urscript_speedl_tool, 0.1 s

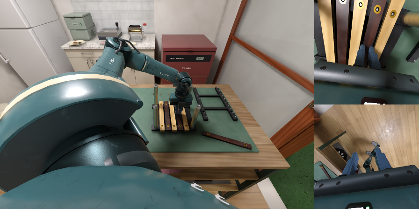R 513 247 -218, -1 100 0, -24 0 -97, 46. L 121 512 489, 0 100 0, 100 0 1, 11. Base. Head 57 43. Camera 569, 0 68 73, 100 0 0

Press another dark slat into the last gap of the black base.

speedl(in_tool([0.000, 0.000, 0.000, 0.00, 0.00, 0.00]), a=5) # right
rq_move(149) # right
speedl(in_tool([0.003, 0.000, 0.013, 0.00, 0.00, 0.00]), a=5) # left
rq_move(230) # left
set_base([0.000, 0.000, 0.00])
set_head([0.00, 0.00])
